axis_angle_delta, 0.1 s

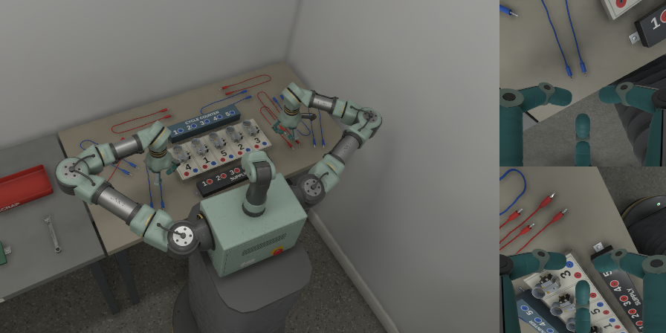R 405 -383 165, 1 -9 -100, -52 85 -8, 34, tips 0 -29 133, 20 11 133, -20 11 133. L 385 167 186, 0 0 -100, 0 -100 0, 33, tips 0 29 133, 19 -11 133, -19 -11 133. Base. Camera -482 404 1540, 47 -34 -81, -44 -89 11

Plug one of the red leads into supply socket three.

right position: 0.3 -0.9 -0.6; rotation: -0.07 0.10 0.99 15.1; gripper: 2.7; thumb: 0.0 0.5 -0.1; index: -0.2 -0.2 0.0; middle: 0.2 -0.2 0.0
left position: 0.0 0.0 0.0; gripper: 2.7; thumb: 0.0 -0.5 -0.1; index: -0.2 0.2 -0.1; middle: 0.3 0.1 -0.1
